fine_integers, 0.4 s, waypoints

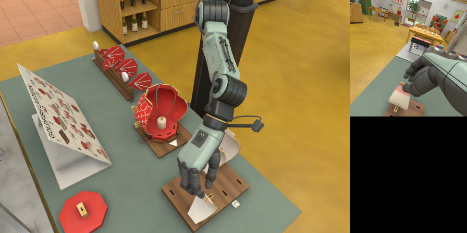R 579 619 988, 5 34 -94, 100 1 5, 15, tips 19 39 149, 30 74 150, 8 73 150, -13 49 79. Base. Camera 850 794 1584, -44 -52 -73, -80 60 6
57913,61921,98780,-20365,-20677,-4180,1512,1941,3925,14887,3042,7365,15046,830,7329,14995,-1324,4861,7929,0,0,0

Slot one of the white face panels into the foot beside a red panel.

58380,61877,96265,-20427,-20611,-4075,311,1941,4525,14887,3042,6665,15046,831,6829,14995,-1325,4891,7871,-17,0,-4
